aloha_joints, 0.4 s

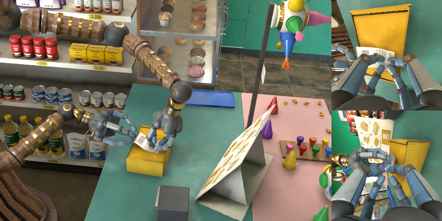R joints 0 20 -70 100 -48 -68 -69, 642 243 127, 95 21 -25, -32 65 -69, 27, tips 0 -21 179, 21 0 179, 0 26 179, -21 0 179. L joints 35 80 -99 64 96 -91 -94, 750 270 93, -30 -6 -95, 52 82 -22, 19, tips 0 17 176, 21 0 179, 0 -22 179, -18 0 177. Torso joints 341. Base. Camera 1255 -924 1140, -31 77 -56, 92 39 3
[0.607, 1.398, -1.725, 1.126, 1.684, -1.587, -1.640, 0.10, 0.000, 0.017, 0.176, 0.021, 0.000, 0.179, 0.000, -0.022, 0.179, -0.018, 0.000, 0.177, 0.005, 0.341, -1.214, 1.742, -0.836, -1.180, -1.208, 0.14, 0.000, -0.021, 0.179, 0.021, 0.000, 0.179, 0.000, 0.026, 0.179, -0.021, 0.000, 0.179, 0.341, 0.000, 0.000, 0.000]

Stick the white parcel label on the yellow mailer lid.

[0.602, 1.389, -1.729, 1.109, 1.683, -1.585, -1.650, 0.20, 0.000, 0.037, 0.185, 0.021, 0.000, 0.179, 0.000, -0.022, 0.179, -0.033, 0.003, 0.183, 0.050, 0.218, -1.266, 1.915, -0.911, -1.245, -1.320, 0.12, 0.000, -0.021, 0.179, 0.021, -0.001, 0.178, -0.001, 0.022, 0.179, -0.021, 0.000, 0.179, 0.340, 0.000, 0.000, 0.000]
